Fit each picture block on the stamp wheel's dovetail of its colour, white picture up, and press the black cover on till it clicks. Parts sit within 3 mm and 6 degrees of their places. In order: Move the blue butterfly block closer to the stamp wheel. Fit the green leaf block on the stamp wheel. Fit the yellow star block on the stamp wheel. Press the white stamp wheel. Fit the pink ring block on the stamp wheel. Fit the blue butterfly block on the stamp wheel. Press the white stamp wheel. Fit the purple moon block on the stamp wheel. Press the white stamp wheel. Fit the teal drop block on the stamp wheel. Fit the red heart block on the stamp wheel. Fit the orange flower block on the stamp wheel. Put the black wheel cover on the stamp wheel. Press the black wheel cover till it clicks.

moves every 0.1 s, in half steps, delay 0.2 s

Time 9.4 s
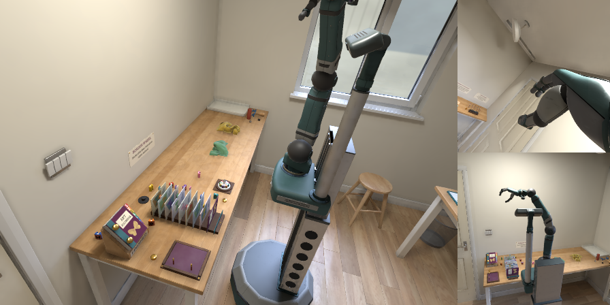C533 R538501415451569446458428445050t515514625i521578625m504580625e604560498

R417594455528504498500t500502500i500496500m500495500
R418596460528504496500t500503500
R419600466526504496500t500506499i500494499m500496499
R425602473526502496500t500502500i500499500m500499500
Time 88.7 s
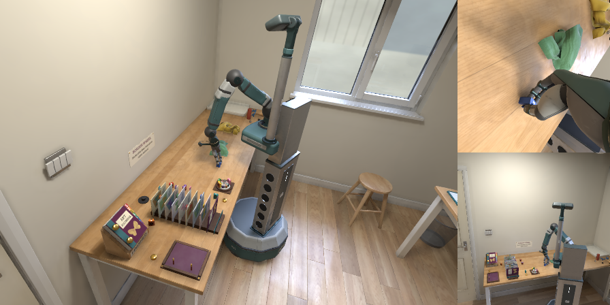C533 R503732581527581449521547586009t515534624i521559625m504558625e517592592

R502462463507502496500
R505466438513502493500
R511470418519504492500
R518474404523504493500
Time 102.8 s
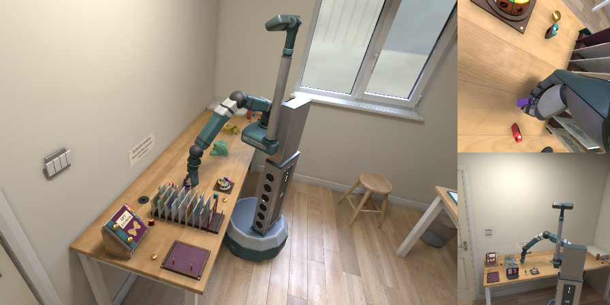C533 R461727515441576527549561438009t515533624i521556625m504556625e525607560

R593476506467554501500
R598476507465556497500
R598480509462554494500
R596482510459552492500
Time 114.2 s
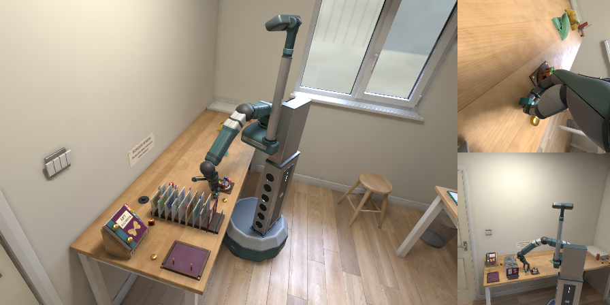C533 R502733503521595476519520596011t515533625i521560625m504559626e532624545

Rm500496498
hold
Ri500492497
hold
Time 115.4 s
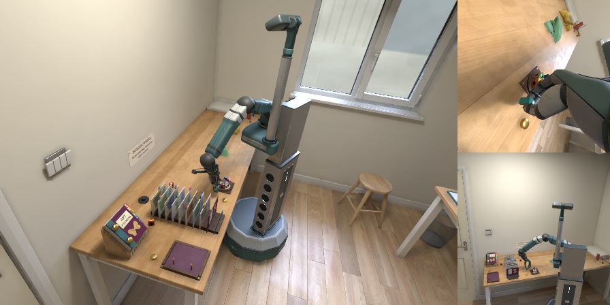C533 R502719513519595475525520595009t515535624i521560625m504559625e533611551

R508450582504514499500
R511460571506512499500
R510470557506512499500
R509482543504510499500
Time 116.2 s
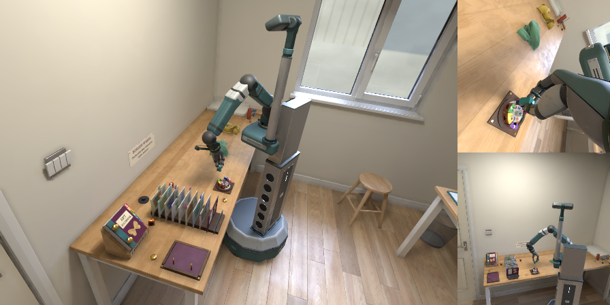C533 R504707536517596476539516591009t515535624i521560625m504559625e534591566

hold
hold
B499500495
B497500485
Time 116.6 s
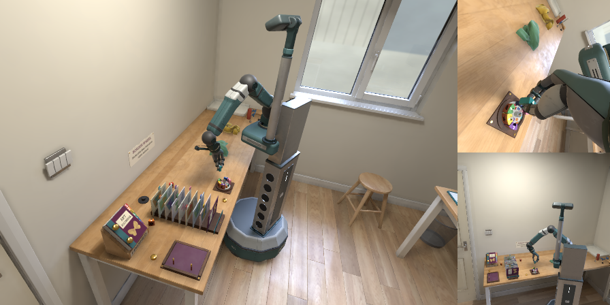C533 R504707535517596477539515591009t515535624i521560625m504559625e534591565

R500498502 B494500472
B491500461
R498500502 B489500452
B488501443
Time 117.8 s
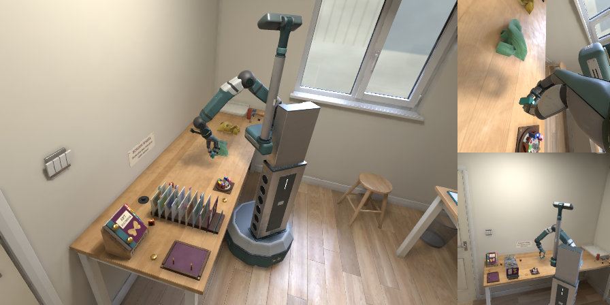C533 R492707574503596471578516561009t515535624i521560625m504559625e533591586

B485501432
B487501439
B489501448
R500500498 B491501457
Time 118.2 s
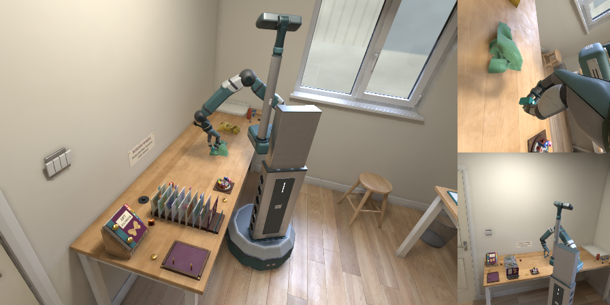C533 R493707590497596471589516543009t515535624i521560625m504559625e535591594

B492501467
B494501478
B497500489
R500498498 B497500496
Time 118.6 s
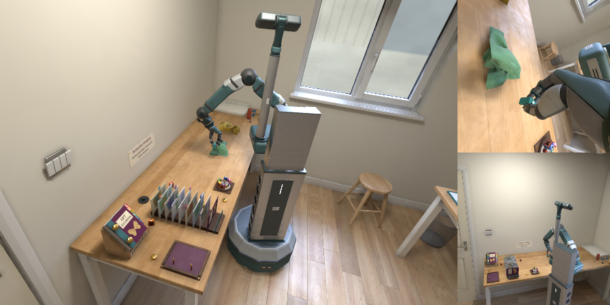C533 R495707599494596472593516533009t515535624i521560625m504559625e537591597

B492500496
B482501492
R501500496 B472501488
B464501486
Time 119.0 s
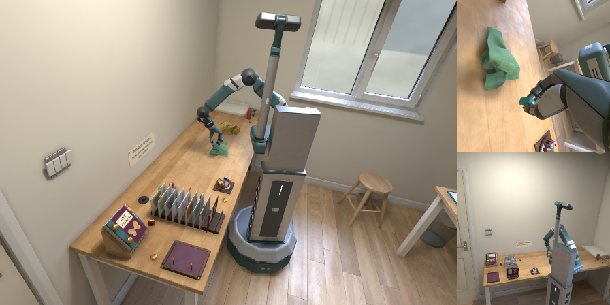C533 R495707596493596472594516531009t515535624i521560625m504559625e538591595

B457501483
B449501478
R500500500 B443502475
B439502472
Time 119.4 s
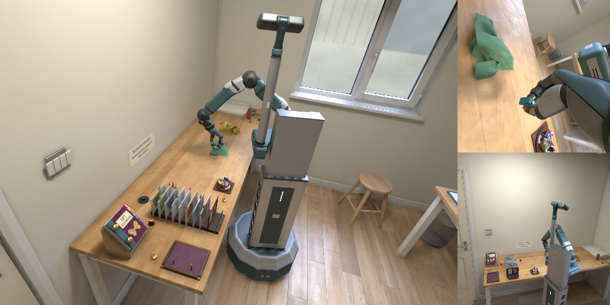C533 R496707585492596472595516526009t515535624i521560625m504559625e539591580

B435502471
B432502470
Rt501509498i499493498m500496498 B430502469
B431502469
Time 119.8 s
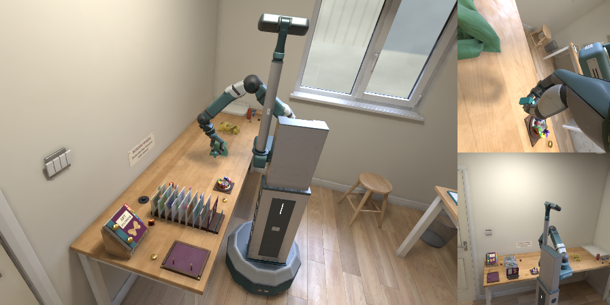C533 R497707564489596473597516516009t515535624i521560625m504559625e539591558

B432502469
B434502470
B437502472
B442502474
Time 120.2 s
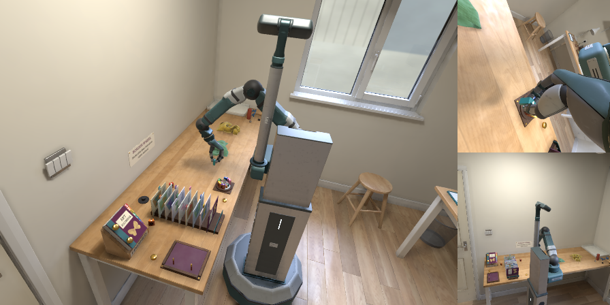C533 R496707546487596474598516508010t515535625i521560625m504558625e537591534

B448502477
B455501480
B462501484
B470501487
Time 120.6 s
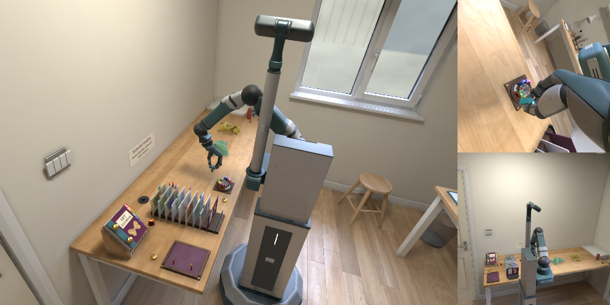C533 R494707530485596476599516500010t515535625i521560625m504558625e534591516

B479501491
B488501496
hold
hold
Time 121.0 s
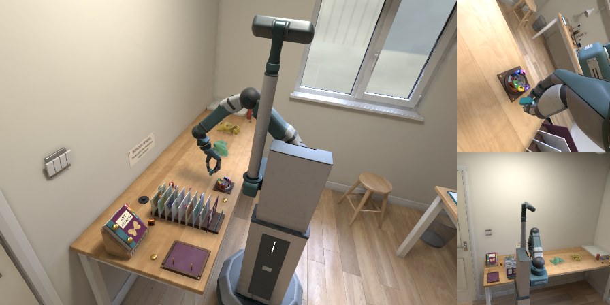C533 R493707524484596476599516498010t515535625i521560625m504558625e532591508

hold
hold
hold
hold
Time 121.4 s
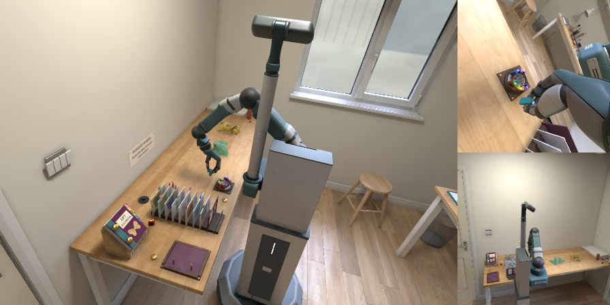C533 R493707525484596476599516498010t515535625i521560625m504558625e532591508

hold
hold
hold
R515498503500502500500 B500500500
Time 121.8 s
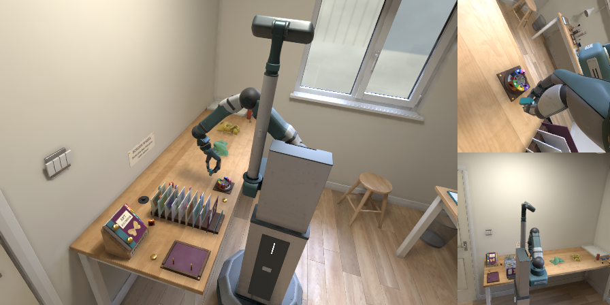C533 R493707525484596476599516498010t515535625i521560625m504558625e532591508

R532496507500504500500
R553504509500508500500
R570514509500512500500
R582524509500514502500
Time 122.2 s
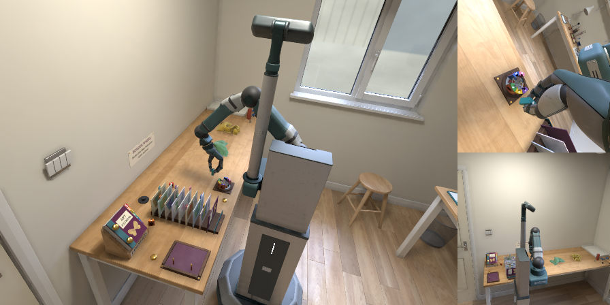C533 R499708526483596476599516494010t515535625i521560625m504558625e535588510

R587530506500514502500
R578530500500512500500
R563528497500510500500
R544528495500508500500
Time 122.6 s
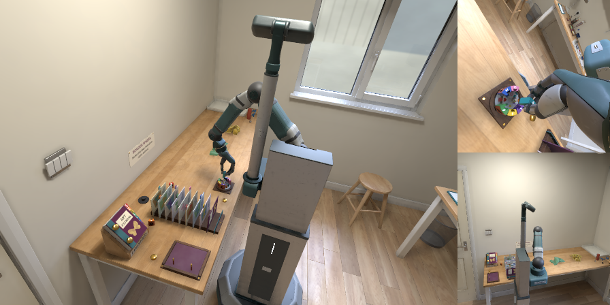C533 R517714528480596478597517485010t515535625i521560625m504558625e541585514

R528524496
R512514497500502500500
R503504497
hold
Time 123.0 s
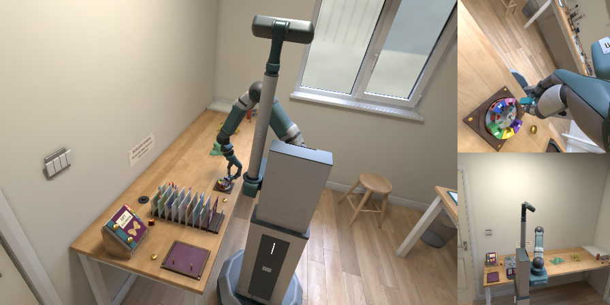C533 R524719528479595479597517481010t515535625i521560625m504558625e542585516

hold
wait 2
R500502500
R498506500
R498508500502502500500
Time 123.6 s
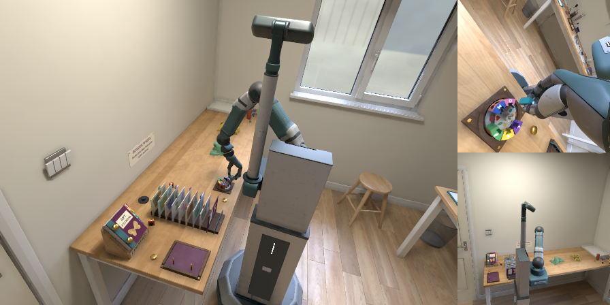C533 R524719527479596479597517481010t515535625i521560625m504558625e542585516

R498508500
R498508500
R498510500
R500510500
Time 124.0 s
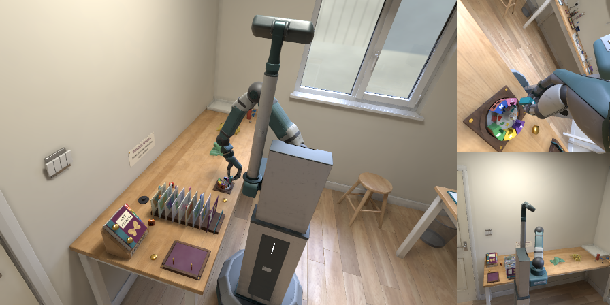C533 R523721528479596480597517480010t515535625i521560625m504558625e541587517

R500510500
R500510500
R498508500
R498508500
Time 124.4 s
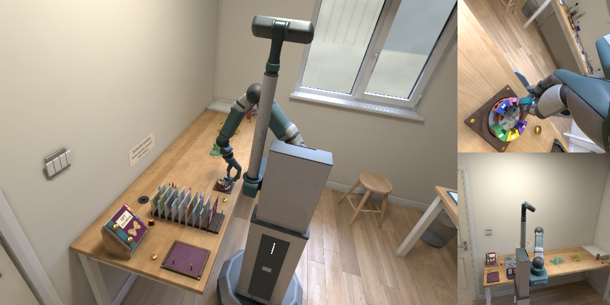C533 R523723528479596480597517480010t515535625i521560625m504558625e540588517

R498508500t501510497m500497499
R500508500
R500508500
R500508500
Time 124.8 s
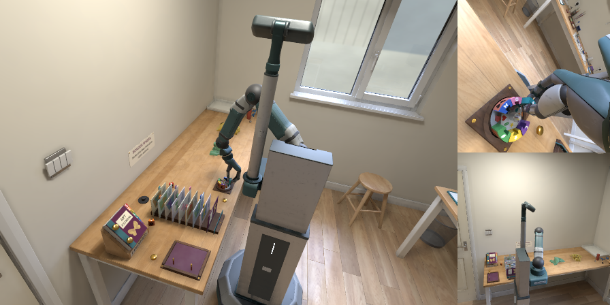C533 R523725528479596480597517480010t515535624i521560625m504559625e539590518

R500506500
R500506500
R498506500
R498506500
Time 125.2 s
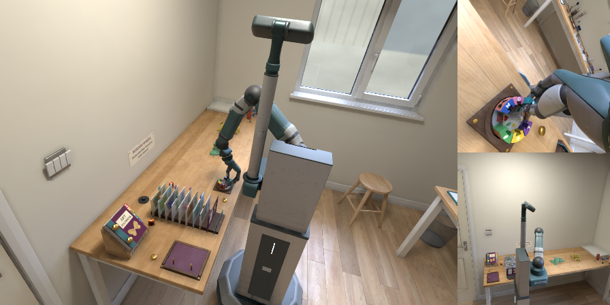C533 R523726528479596480597517480009t515535624i521560625m504559625e538591519

R500506498
R500506498
R500506500
R500508500
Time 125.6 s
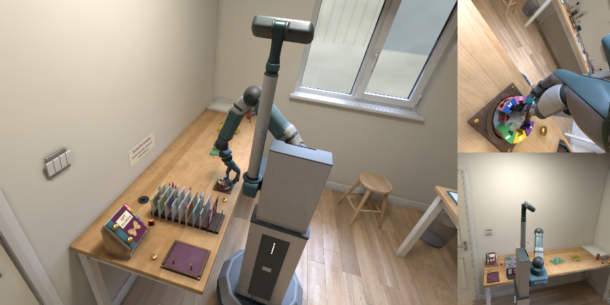C533 R522728528479596480597517480010t515535624i521560625m504559625e537592519

R500508500
R500506500
hold
hold
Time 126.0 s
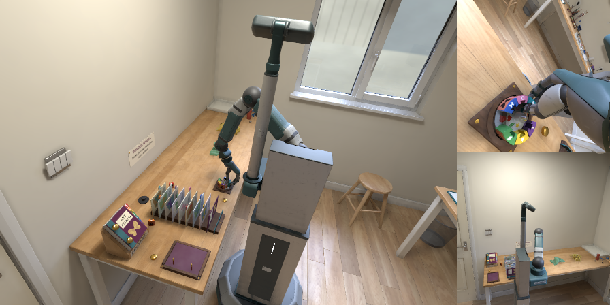C533 R522729528479596480597517480010t515535624i521560625m504559625e536593519

hold
Rt500505499i500496499m500498500
R502500500t501500500i500499500m500499500
Rt500498500i500502500m500502500
Rt500496500i500504500m500504500
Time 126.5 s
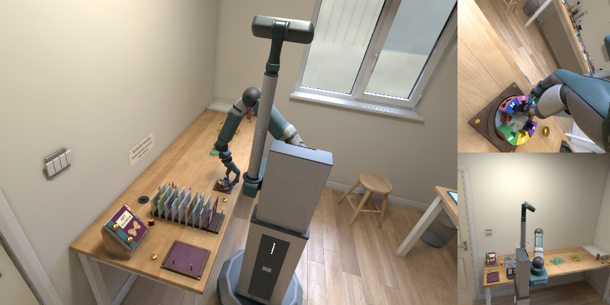C533 R522729528479596480597517480011t515534625i521561626m503559626e536593519

Rt500496500i500505500m500505500
Ri500502500
hold
Rt500498500
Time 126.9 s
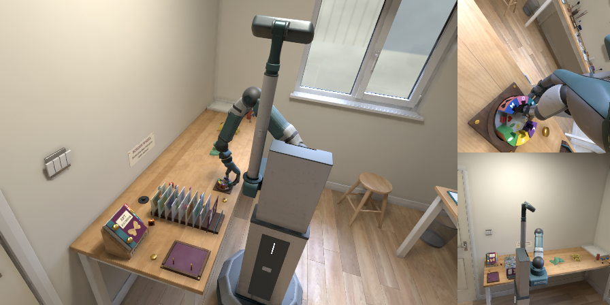C533 R522729528479596480597517480019t515531625i521565626m503563626e536593519

hold
R502500500
Rt500498500
R502500500
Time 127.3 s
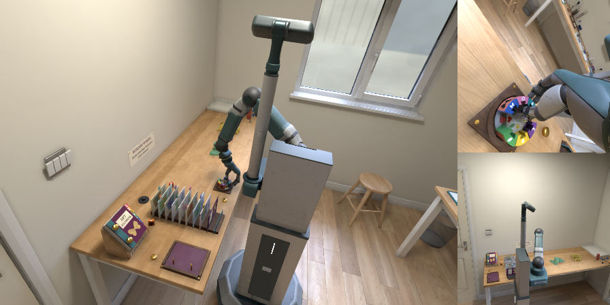C533 R523729528479596480597517480020t515530625i521564626m503564626e536593519

Rt500499500
hold
hold
R500484498t500501500
R500466498500498502500
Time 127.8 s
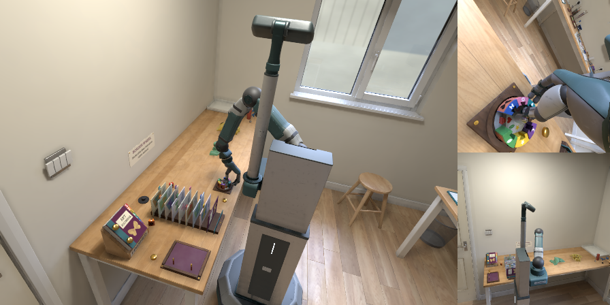C533 R523730528479596480597517480021t515529624i521564626m503564626e536593519

R493452497497490505500
R483446498491478508500t500495500i500505500m501506500
R472454496486464511500t500492500i500507500m501508500
R464466495481452516500t500493500
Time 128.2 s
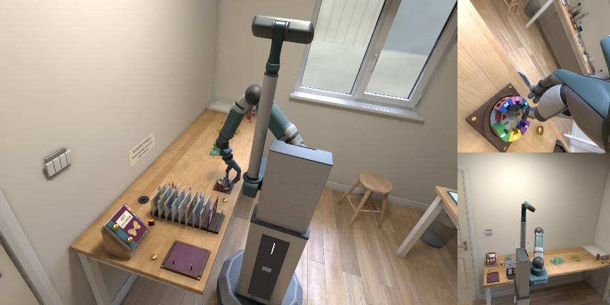C533 R522722527478595478597519485020t515529624i521564626m503564626e541586516

R459478492480444519500
R459484490478440521500
R461488490478438521500
R463492490478438519500
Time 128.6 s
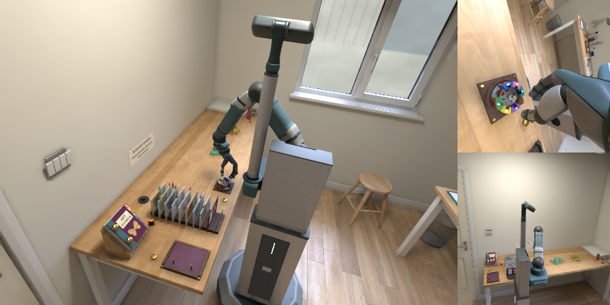C533 R512714524480586454591534523035t515522624i521571626m504572626e541585513

R465494491480438519500
R467496491480438519500
R469496488480438519500
R471498490481438518500
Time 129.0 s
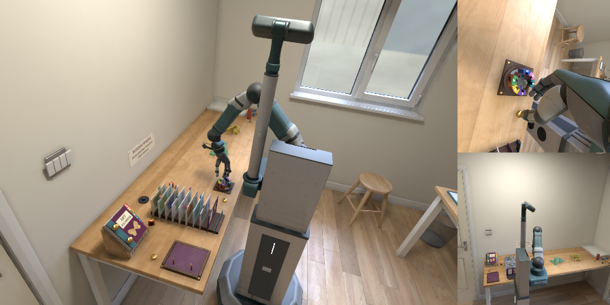C533 R505712521496575434567551554035t515522624i521571626m504572626e538586512

R474500491481438516500
R474500491481436516500
R474500493481436516500
R476500493481436516500
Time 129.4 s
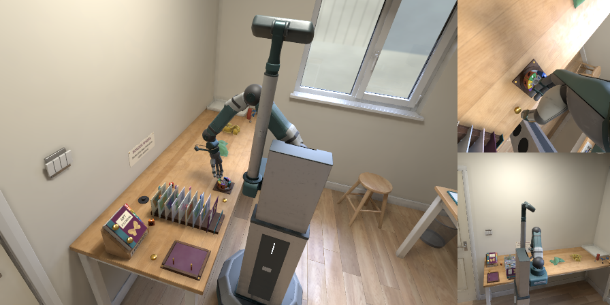C533 R499712518520566427529567568035t515522624i521571626m504572626e535589510

R478500494483436514500
R479502496483436514500
R477502499483436514500
R477502499485436514500
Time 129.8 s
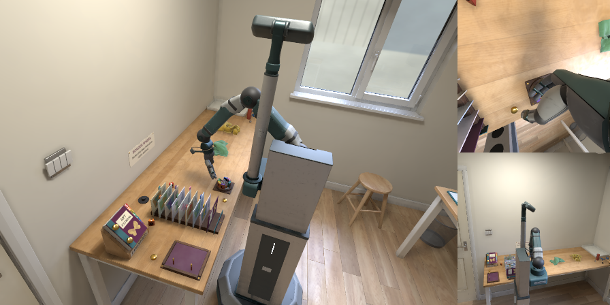C533 R495712517548560435488577563035t515522624i521571626m504572626e532592509

R477502499485436514500
R478502501485436514500
R476504503485436514500
R476504503486434513500
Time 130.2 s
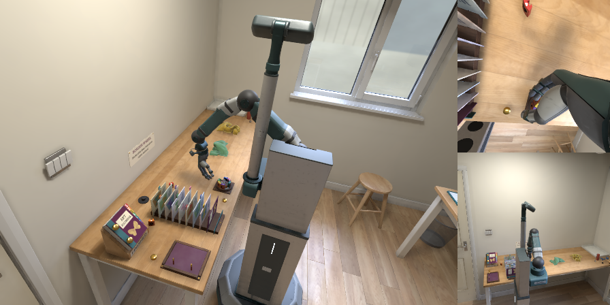C533 R491712517566559454458580542035t515522624i521571626m504572626e528595508

R474502504486434511500
R472504504486434511500
R471504506486434511500
R469504507488434511500
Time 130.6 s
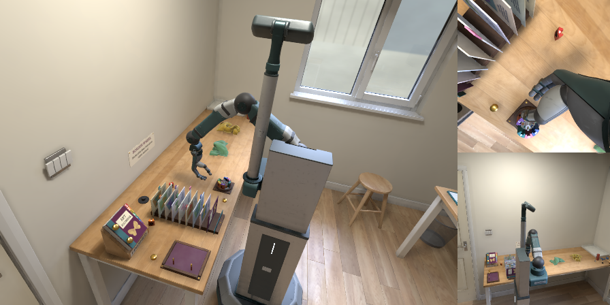C533 R485713519577562488437578502035t515522624i521571626m504572626e525599506

R468504505488436511500
R464504506488434511500
R462504504490434508500
R460506505490434508500
